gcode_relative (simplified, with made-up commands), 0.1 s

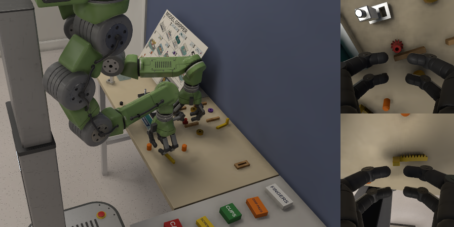R 321 -114 45, 0 0 -100, 19 -98 0, 17, tips 18 -16 131, 18 17 130, -18 17 130, -18 -16 131. L 496 19 42, 0 0 -100, 94 -34 0, 26, tips 18 21 131, 18 -21 130, -18 -21 131, -18 21 130. Base. Camera -191 -1096 1050, 38 70 -60, 90 -42 8

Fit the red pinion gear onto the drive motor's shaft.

T1 G91 G1 X0.0 Y0.0 Z0.0 A0.0 B0.0 C0.0 S16.9
T2 G91 G1 X-0.1 Y0.9 Z0.7 A0.0 B0.0 C0.0 S25.5
